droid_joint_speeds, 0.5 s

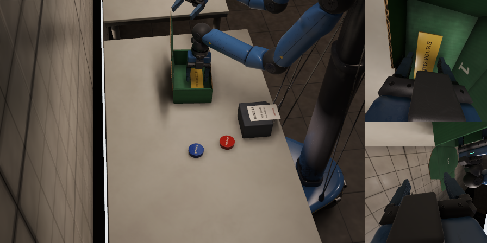R joints 37 7 89 75 -90 96, 531 -286 1078, 60 76 -26, -79 62 0, 88. L joints -35 18 77 -7 -94 125, 476 -31 929, 7 9 -99, 100 1 7, 65. Torso joints 834. Base. Camera 544 1410 2299, 0 -66 -75, -100 1 0

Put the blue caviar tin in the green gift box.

[0.00, 0.00, 0.00, 0.00, 0.00, 0.00, 0.06, -0.01, -0.05, 0.58, -0.10, -0.39, -0.10, 0.31, 0.000, 0.000, 0.000, 0.000]
